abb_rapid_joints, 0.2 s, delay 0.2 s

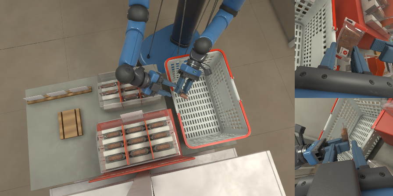R joints -20 36 71 60 -99 -37, 539 156 356, -30 80 -52, 84 -3 -54, 36. L joints -6 -19 129 -10 -50 -129, 504 200 299, 88 4 -48, 35 -74 57, 35. Torso joints 601. Base. Camera 828 198 1210, -23 -13 -96, -48 88 0
T_ROB_R: MoveAbsJ [-20.2,36.5,70.5,59.8,-98.9,-36.7], vmax, fine, tool0;
T_ROB_R: g_MoveTo 36.1;
T_ROB_L: MoveAbsJ [-6.1,-18.6,129.1,-9.9,-49.9,-128.7], vmax, fine, tool0;
T_ROB_L: g_MoveTo 35.2;
Set_torso [601.1];
Set_base [0.0,0.0,0.0];

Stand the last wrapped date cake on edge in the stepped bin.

T_ROB_R: MoveAbsJ [-20.9,36.3,70.1,59.6,-97.9,-36.9], vmax, fine, tool0;
T_ROB_L: MoveAbsJ [-5.9,-18.6,129.8,-6.4,-50.9,-136.2], vmax, fine, tool0;
T_ROB_L: g_MoveTo 34.7;
Set_base [-0.1,0.0,0.0];
